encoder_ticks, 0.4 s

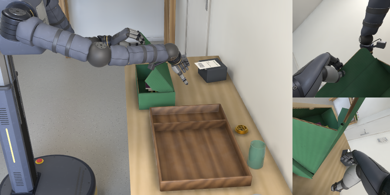R joints 71 14 -80 44 107 -45 -92, 728 -44 932, 49 5 -87, -8 100 1, 85, tips 14 -4 125, 21 96 125, 4 97 125, -13 97 121, -28 98 106. L joints 16 18 -53 118 -63 -55 60, 538 28 1063, 90 4 -43, -43 19 -88, 0, tips 16 -45 123, 21 -59 125, 4 -56 125, -12 -54 122, -27 -55 109. Torso joints 766. Base. Camera 536 -1646 1786, 1 86 -51, 100 -2 -2
2857,2213,1143,2548,3269,1540,1001,85,14,-4,125,21,96,125,4,97,125,-13,97,121,-28,98,106,2228,2249,1441,3389,1328,1422,2734,0,16,-45,123,21,-59,125,4,-56,125,-12,-54,122,-27,-55,109,766,0,0,2048

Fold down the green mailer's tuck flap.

2815,2167,1160,2463,3277,1502,950,85,15,-3,124,21,96,125,4,97,125,-13,97,121,-28,97,106,2228,2249,1441,3388,1325,1422,2736,0,18,-67,112,20,-47,120,5,-48,121,-12,-51,120,-27,-55,109,766,0,0,2048
